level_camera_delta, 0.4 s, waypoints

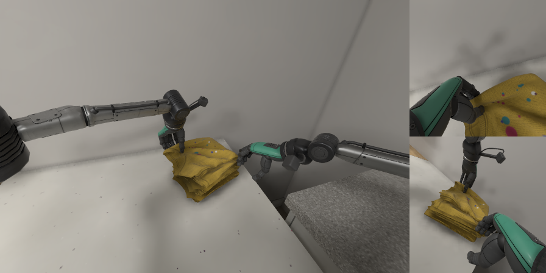R 146 365 377, -27 96 11, -60 -25 76, 50, tips 15 15 124, 21 79 125, 4 79 125, -12 81 121, -28 82 109. L -92 354 476, 18 98 -4, 61 -15 -77, 7, tips 15 -35 124, 21 -57 125, 4 -58 126, -13 -59 122, -28 -60 109. Base. Head -2 22. Camera 1271, 0 53 85, 100 -1 0

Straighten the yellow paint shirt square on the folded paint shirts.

R495480492504500503499t500500500i500500500m500500500r500500500l500500500 L500500500500500500493t500494498i500502499m500502499r500500500l500500500 B500500500
